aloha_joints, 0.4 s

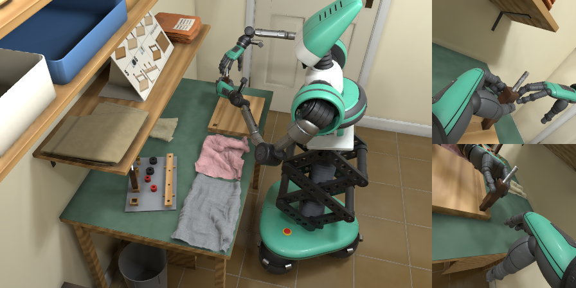R joints 32 74 -23 86 118 -65 -67, 509 -385 86, 10 16 -98, 50 84 18, 96, tips 15 -12 123, 21 104 125, 4 107 125, -12 107 121, -28 104 102. L joints 40 5 -59 89 -9 -19 109, 509 -247 117, 8 -96 -26, -98 -3 -18, 19, tips 20 -30 126, 22 -65 127, 4 -62 127, -13 -59 122, -27 -67 109. Torso joints 197. Base. Camera 133 1469 1286, 18 -72 -67, -97 -25 0
[0.695, 0.079, -1.034, 1.550, -0.157, -0.332, 1.895, 0.19, 0.020, -0.030, 0.126, 0.022, -0.065, 0.127, 0.004, -0.062, 0.127, -0.013, -0.059, 0.122, -0.027, -0.067, 0.109, 0.556, 1.287, -0.395, 1.508, 2.054, -1.129, -1.169, 1.00, 0.015, -0.012, 0.123, 0.021, 0.104, 0.125, 0.004, 0.107, 0.125, -0.012, 0.107, 0.121, -0.028, 0.104, 0.102, 0.197, 0.000, 0.000, 0.000]

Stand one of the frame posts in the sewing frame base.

[0.691, 0.076, -1.032, 1.543, -0.163, -0.326, 1.893, 0.04, 0.017, -0.046, 0.122, 0.021, -0.056, 0.125, 0.005, -0.059, 0.125, -0.013, -0.057, 0.121, -0.027, -0.067, 0.109, 0.557, 1.285, -0.395, 1.507, 2.053, -1.130, -1.170, 1.00, 0.015, -0.012, 0.123, 0.021, 0.106, 0.124, 0.004, 0.107, 0.125, -0.012, 0.107, 0.121, -0.029, 0.104, 0.102, 0.197, 0.000, 0.000, 0.000]
